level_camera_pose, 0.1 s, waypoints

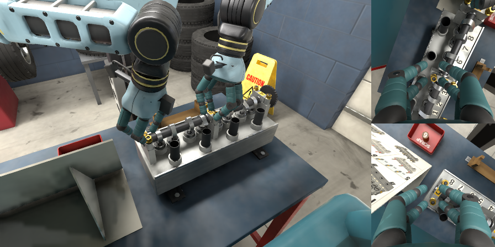R -97 306 327, -26 96 14, 47 0 88, 20, tips 19 -18 131, 19 18 131, -19 19 131, -19 -19 131. L 70 307 393, -18 96 -22, -78 0 63, 20, tips 19 18 131, 19 -18 131, -19 -19 131, -19 18 131. Base. Camera 509, 0 66 75, 100 0 0
R476576332474596514547500588020t500500500i500500500m500500500r500500500 L518577348482596478422500563020t500500500i500500500m500500500r500500500 B500500500

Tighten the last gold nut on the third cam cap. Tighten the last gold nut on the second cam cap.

R475576330471596502507500600020 L519577348493596472403500526020t500501500
